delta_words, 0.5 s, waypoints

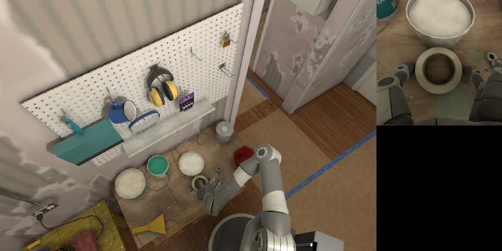R -3 1493 386, -23 75 62, 92 -3 38, 129, tips 0 -77 176, 30 125 157, 0 75 178, -30 125 157. Camera 1519, -5 87 49, 100 6 0

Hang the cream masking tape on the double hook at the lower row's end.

R right 0 close 27t500514500i500500500m500485500r500500500
